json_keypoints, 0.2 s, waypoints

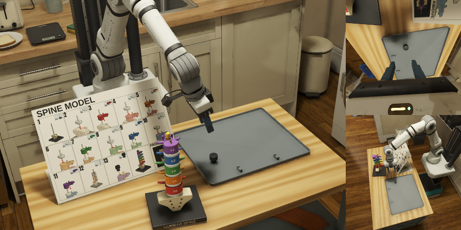R 591 165 1019, -2 29 -96, -100 3 3, 46. Base. Camera 1768 -372 1893, -79 29 -54, 38 92 -6
{"arm": {"points": [593.8, 130.7, 1134.1, 624.3, 164.1, 1018.2, 558.7, 166.1, 1020.1]}, "base": [0.0, 0.0, 0.000]}

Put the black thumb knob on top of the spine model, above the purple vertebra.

{"arm": {"points": [579.7, 177.0, 1085.1, 612.5, 192.2, 966.1, 547.0, 187.8, 965.6]}}
